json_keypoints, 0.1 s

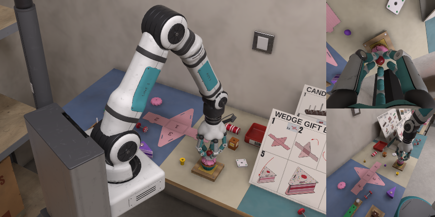R 475 8 104, 0 0 -100, -88 -48 0, 31, tips 0 -21 147, 22 -7 147, 15 20 147, -15 20 147, -22 -7 147. Base. Camera -401 -798 1190, 50 62 -60, 78 -62 1
{"arm": {"points": [474.1, 8.2, 224.0, 497.1, 20.5, 104.1, 452.0, -4.4, 104.0], "thumb": [0.0, -21.3, 146.9], "index": [21.7, -7.1, 147.2], "middle": [14.8, 20.1, 146.9], "ring": [-14.8, 20.1, 146.9], "little": [-21.6, -7.1, 147.2]}, "base": [0.0, 0.0, 0.000]}

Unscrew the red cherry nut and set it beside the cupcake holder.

{"arm": {"points": [474.1, 8.7, 221.2, 492.9, 18.7, 101.3, 456.2, -1.5, 101.2], "thumb": [0.0, -15.4, 146.9], "index": [15.7, -5.1, 147.2], "middle": [11.8, 16.1, 146.9], "ring": [-11.8, 16.0, 146.9], "little": [-15.7, -5.1, 147.2]}}
